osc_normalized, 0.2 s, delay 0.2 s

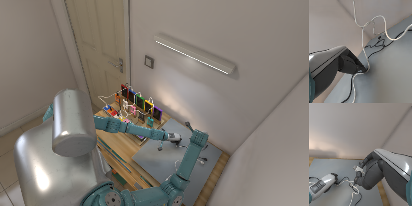R 636 -187 1038, 4 41 -91, 95 -30 -9, 4, tips 17 33 107, 18 59 109, 7 45 62. L 652 -90 827, 39 -21 -90, -79 43 -44, 0, tips 9 -56 119, 20 -36 117, 6 -47 65. Base. Camera 66 -395 1843, 49 50 -71, 77 -63 9

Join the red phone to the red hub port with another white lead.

[-0.055, 0.035, 0.196, 0.099, -0.025, 0.119, 1.00, 0.000, 0.000, 0.000, 0.000, 0.000, 0.000, 0.000, 0.000, 0.008, 0.000, 0.000, 0.000, 0.000, 0.000, 0.000, 1.00, 0.000, 0.000, 0.000, 0.000, 0.000, 0.000, 0.000, 0.000, 0.000, 0.000, 0.000, 0.000]
